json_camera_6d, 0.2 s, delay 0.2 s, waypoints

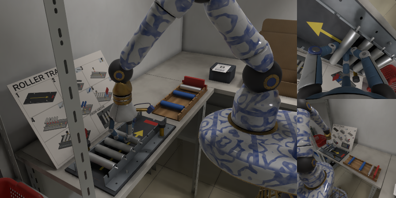R -82 138 856, 1 88 47, -46 42 -78, 15, tips 0 -29 146, 1 6 145, -11 5 144. Base. Camera 562, -2 -89 -46
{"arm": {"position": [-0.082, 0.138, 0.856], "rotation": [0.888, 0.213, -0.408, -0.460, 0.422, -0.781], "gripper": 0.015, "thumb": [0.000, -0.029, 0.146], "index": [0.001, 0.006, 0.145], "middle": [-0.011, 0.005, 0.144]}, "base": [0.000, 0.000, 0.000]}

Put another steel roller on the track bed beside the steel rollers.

{"arm": {"position": [-0.082, 0.141, 0.858], "rotation": [0.887, 0.215, -0.408, -0.461, 0.422, -0.781], "gripper": 0.000, "thumb": [0.000, -0.006, 0.136], "index": [-0.008, -0.009, 0.136], "middle": [-0.002, -0.003, 0.139]}, "base": [0.000, 0.000, -0.001]}
